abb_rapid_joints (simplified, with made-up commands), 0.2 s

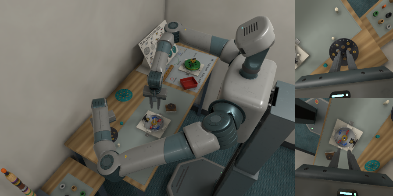R joints 91 12 -104 116 -96 85 -1, 459 -3 152, 4 -13 -99, 96 28 0, 29. L joints 63 40 -71 91 69 -91 15, 638 260 71, 0 0 -100, 55 84 0, 21. Torso joints 835. Base. Camera 84 754 1139, 33 -59 -73, -87 -49 -1
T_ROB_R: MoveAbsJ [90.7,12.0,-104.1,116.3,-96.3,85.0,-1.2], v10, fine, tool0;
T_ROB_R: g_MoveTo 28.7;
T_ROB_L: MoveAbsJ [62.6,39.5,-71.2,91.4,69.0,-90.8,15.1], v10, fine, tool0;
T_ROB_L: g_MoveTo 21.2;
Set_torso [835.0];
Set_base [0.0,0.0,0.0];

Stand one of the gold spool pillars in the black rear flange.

T_ROB_R: MoveAbsJ [92.2,24.2,-104.7,119.2,-96.1,83.3,-5.1], v400, fine, tool0;
T_ROB_R: g_MoveTo 21.1;
T_ROB_L: MoveAbsJ [62.9,37.2,-72.2,103.0,69.2,-95.0,20.9], v400, fine, tool0;
T_ROB_L: g_MoveTo 0.3;
